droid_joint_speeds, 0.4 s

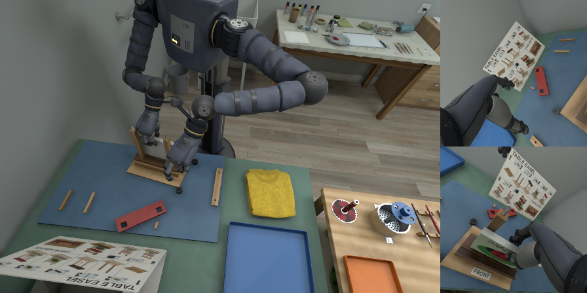R joints 33 1 -64 107 3 -95 50, 427 105 201, 0 -1 -100, 95 31 0, 10, tips 16 33 125, 25 57 125, 7 59 125, -10 43 56, -22 42 51. L joints 91 78 -100 124 54 -59 57, 487 321 299, 0 0 -100, -100 0 0, 92, tips 15 7 124, 24 -100 125, 6 -101 125, -10 -40 66, -21 -39 60. Torso joints 783. Base. Camera 738 629 922, -51 -33 -80, -61 79 6

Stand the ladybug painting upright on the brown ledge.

[-0.01, 0.01, -0.01, -0.01, -0.01, 0.04, -0.01, 1.00, 0.000, 0.000, 0.000, 0.000, 0.000, 0.000, 0.000, 0.000, 0.000, 0.000, 0.000, 0.000, 0.000, 0.000, 0.000, 0.00, 0.00, 0.00, 0.00, 0.00, 0.00, 0.00, 0.05, 0.000, 0.000, 0.000, 0.000, 0.000, 0.000, 0.000, 0.000, 0.000, 0.000, 0.000, 0.000, 0.000, 0.000, 0.000, 0.000, 0.000, 0.000, 0.000]
